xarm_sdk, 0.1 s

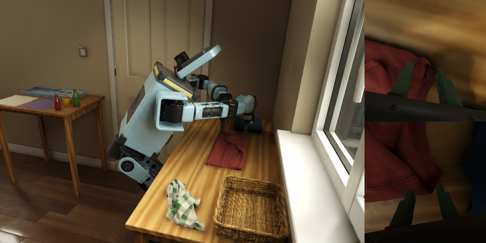R 600 46 813, -5 -10 -99, 39 92 -11, 36. L 455 108 812, -5 -10 -99, 41 91 -11, 38. Base. Camera -90 -1488 1508, 15 92 -37, 99 -15 3
right.set_servo_cartesian([600.2, 46.4, 812.8, -173.7, -0.4, 157.0])
right.set_gripper_position(278)
left.set_servo_cartesian([455.0, 108.2, 811.9, -173.9, -0.3, 155.5])
left.set_gripper_position(295)
base.move(0.0, 0.0, 0.0)

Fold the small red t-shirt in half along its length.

right.set_servo_cartesian([600.9, 45.8, 812.7, -173.8, -0.3, 157.0])
left.set_servo_cartesian([454.8, 107.8, 812.0, -174.0, -0.2, 155.6])
base.move(-0.1, -0.1, 0.0)
